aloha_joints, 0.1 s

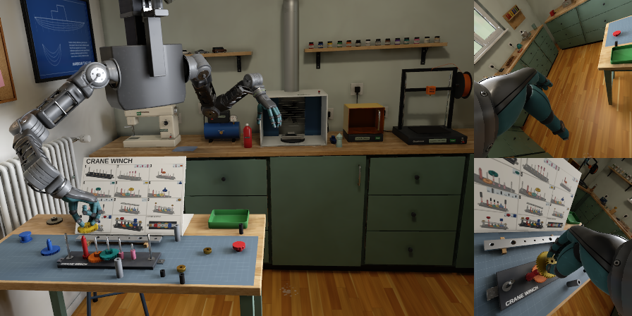R joints 5 58 -10 80 96 -85 -97, 413 -465 140, -1 0 -100, 1 100 0, 12, tips 15 34 123, 24 60 125, 7 62 125, -10 43 56. L joints -39 28 50 144 56 -81 -1, 303 439 309, 0 0 -100, -100 0 0, 96, tips 15 12 123, 21 -106 124, 4 -106 125, -13 -107 122. Torso joints 524. Base. Camera 1613 -774 660, -76 59 -28, 63 78 -5
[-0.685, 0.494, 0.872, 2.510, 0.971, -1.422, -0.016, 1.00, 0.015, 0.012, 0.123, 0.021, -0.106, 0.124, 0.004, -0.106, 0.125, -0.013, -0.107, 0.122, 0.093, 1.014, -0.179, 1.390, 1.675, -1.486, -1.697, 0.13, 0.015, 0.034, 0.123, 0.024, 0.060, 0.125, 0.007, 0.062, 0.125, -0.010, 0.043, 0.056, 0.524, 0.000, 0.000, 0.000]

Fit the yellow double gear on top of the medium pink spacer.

[-0.685, 0.493, 0.872, 2.509, 0.972, -1.421, -0.017, 1.00, 0.015, 0.012, 0.123, 0.021, -0.106, 0.124, 0.004, -0.106, 0.125, -0.013, -0.107, 0.122, 0.307, 0.899, -0.318, 1.293, 1.577, -1.554, -1.735, 0.01, 0.016, 0.044, 0.120, 0.023, 0.054, 0.123, 0.006, 0.056, 0.122, -0.010, 0.043, 0.056, 0.524, 0.000, 0.000, 0.000]
